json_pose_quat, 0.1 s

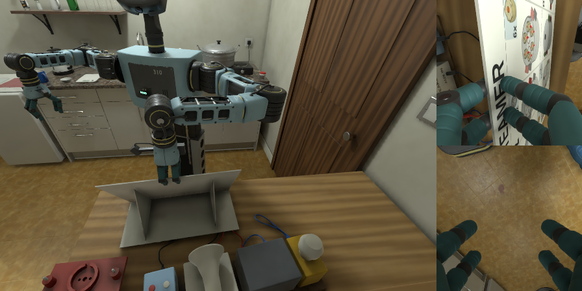R 236 -501 260, 0 -1 -100, 98 -22 0, 64, tips 19 -40 131, 19 40 131, -19 40 131, -19 -39 131. L 425 218 258, -1 0 -100, -92 -38 1, 0, tips 19 -1 126, 19 -15 132, -19 -13 131, -19 1 127. Base. Camera 780 465 697, -76 -22 -61, -29 96 2
{"right": {"position": [0.236, -0.501, 0.260], "rotation": [0.003, 0.781, 0.624, -0.001], "gripper": 0.064, "thumb": [0.019, -0.040, 0.131], "index": [0.019, 0.040, 0.131], "middle": [-0.019, 0.040, 0.131], "ring": [-0.019, -0.039, 0.131]}, "left": {"position": [0.425, 0.218, 0.258], "rotation": [0.001, 0.832, -0.555, -0.003], "gripper": 0.000, "thumb": [0.019, -0.001, 0.126], "index": [0.019, -0.015, 0.132], "middle": [-0.019, -0.013, 0.131], "ring": [-0.019, 0.001, 0.127]}, "base": [0.000, 0.000, 0.000]}

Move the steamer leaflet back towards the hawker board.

{"right": {"index": [0.019, 0.040, 0.132], "middle": [-0.019, 0.041, 0.131], "ring": [-0.019, -0.040, 0.131]}, "left": {"position": [0.428, 0.219, 0.256], "rotation": [0.000, 0.831, -0.556, 0.000], "thumb": [0.019, -0.009, 0.122], "index": [0.019, -0.001, 0.126], "middle": [-0.019, 0.000, 0.125], "ring": [-0.019, -0.010, 0.122]}}
